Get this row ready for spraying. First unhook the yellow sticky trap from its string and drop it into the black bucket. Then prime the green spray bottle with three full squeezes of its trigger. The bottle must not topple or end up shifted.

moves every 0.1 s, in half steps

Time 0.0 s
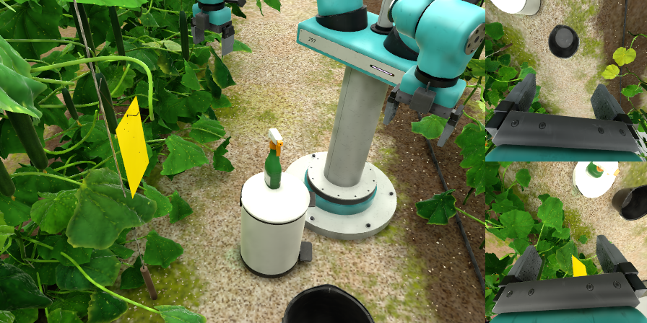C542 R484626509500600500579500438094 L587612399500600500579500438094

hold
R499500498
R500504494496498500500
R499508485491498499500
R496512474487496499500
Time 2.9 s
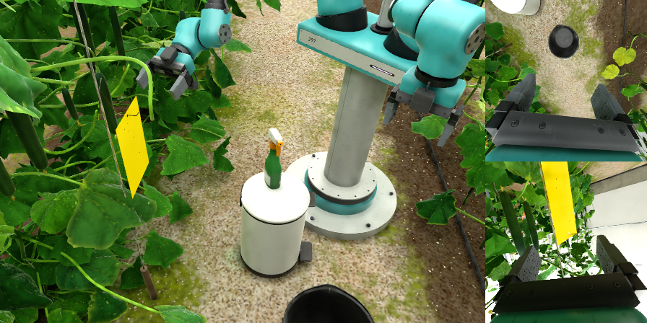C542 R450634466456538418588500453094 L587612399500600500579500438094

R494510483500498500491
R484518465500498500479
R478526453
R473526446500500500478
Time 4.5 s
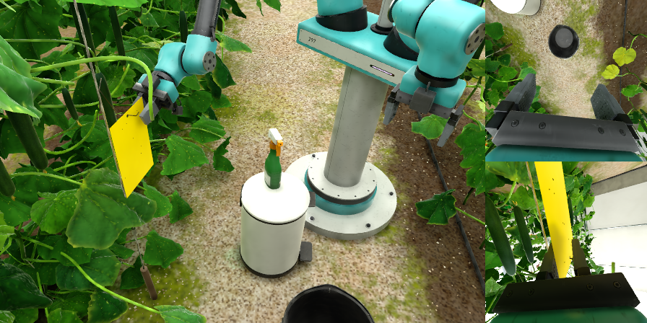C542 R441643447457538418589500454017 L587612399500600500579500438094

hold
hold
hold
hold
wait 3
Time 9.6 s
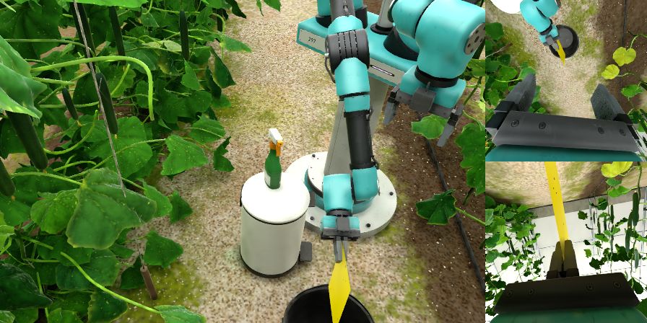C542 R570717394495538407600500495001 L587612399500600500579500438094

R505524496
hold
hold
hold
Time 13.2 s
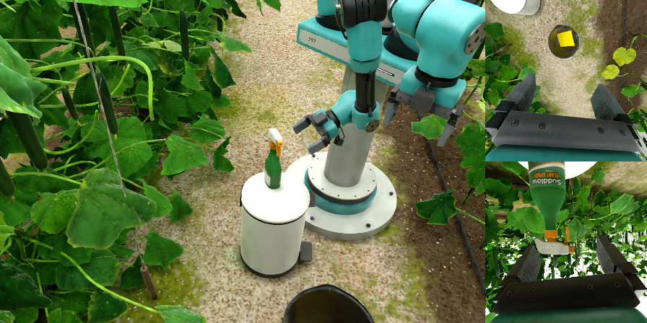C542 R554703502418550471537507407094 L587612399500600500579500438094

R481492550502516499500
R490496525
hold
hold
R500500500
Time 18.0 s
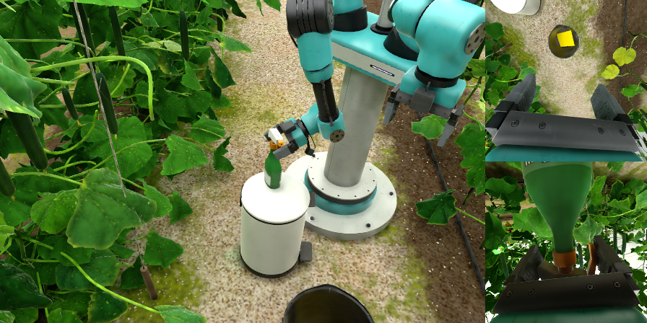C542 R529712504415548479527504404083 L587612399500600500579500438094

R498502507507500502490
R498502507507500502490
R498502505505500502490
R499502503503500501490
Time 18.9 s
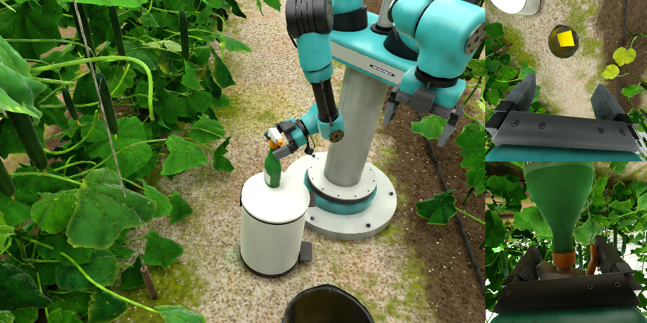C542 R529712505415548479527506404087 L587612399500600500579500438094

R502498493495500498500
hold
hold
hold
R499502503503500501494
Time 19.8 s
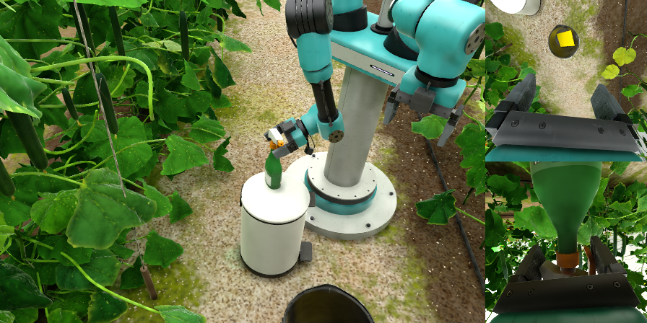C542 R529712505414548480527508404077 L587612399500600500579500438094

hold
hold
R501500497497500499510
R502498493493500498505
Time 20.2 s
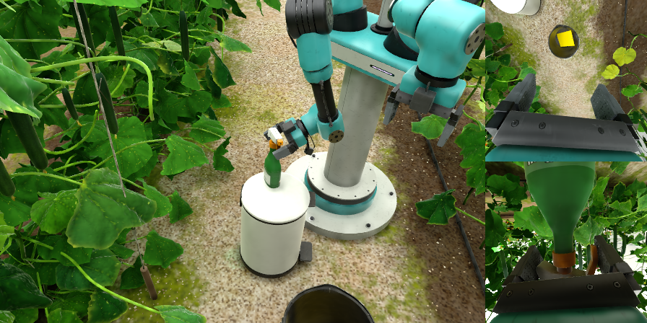C542 R529712505415548480527507404087 L587612399500600500579500438094

R503498492493500498500
R502498493495500498500
R501498497
R500498500498500501510
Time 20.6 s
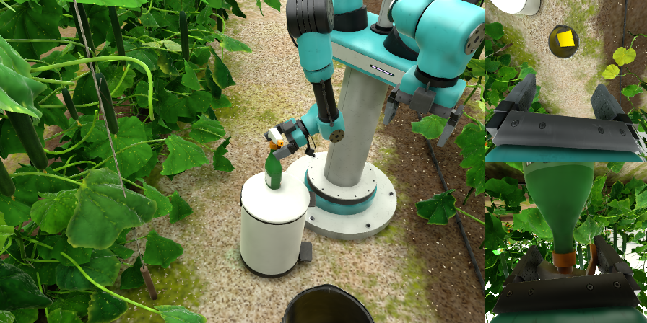C542 R529712504415548478527504404087 L587612399500600500579500438094

R500498500500500500500
R500500500
hold
hold
hold
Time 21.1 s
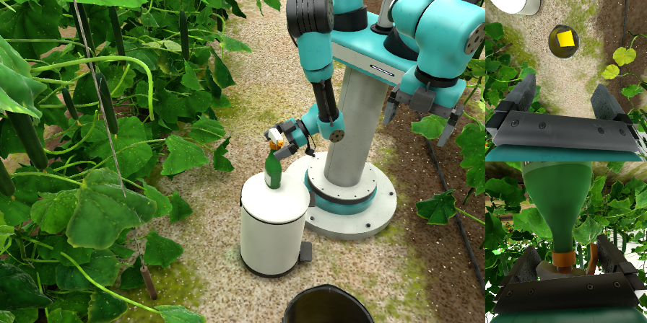C542 R529712504415548478527504404094 L587612399500600500579500438094

R519490505
R540480510
R553474514
R556474517
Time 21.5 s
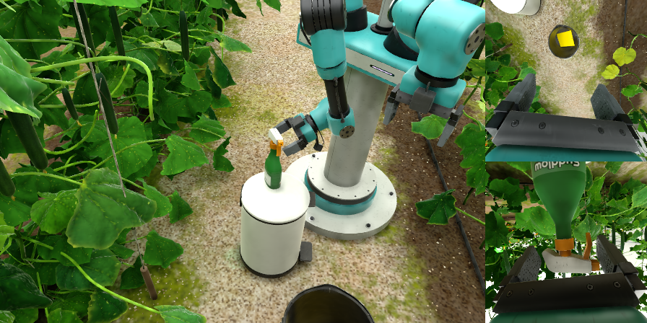C542 R538707506415548478527504404094 L587612399500600500579500438094

R565470518
R572466519
R576462520
R574464521
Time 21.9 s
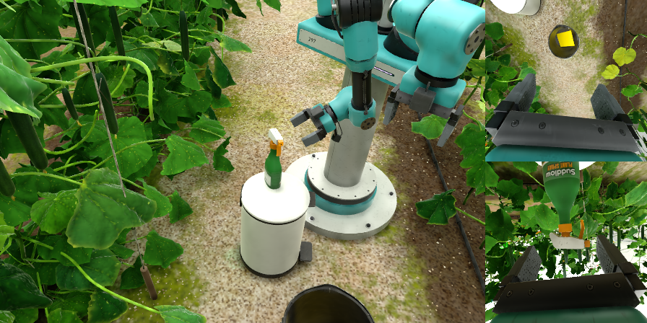C542 R553700510415548478527504404094 L587612399500600500579500438094

R560470517
R541480512
R521490505
hold
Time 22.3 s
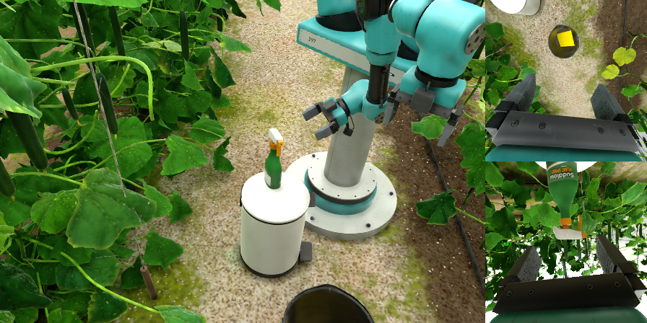C542 R561696512415548478527504404094 L587612399500600500579500438094

hold
hold
hold
hold
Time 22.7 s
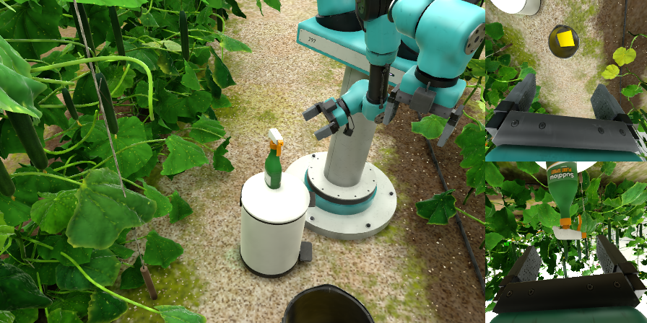C542 R561696512415548478527504404094 L587612399500600500579500438094

hold
hold
hold
hold
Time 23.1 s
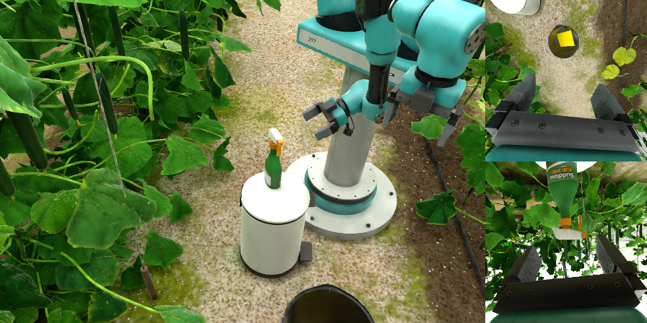C542 R561696512415548478527504404094 L587612399500600500579500438094

done
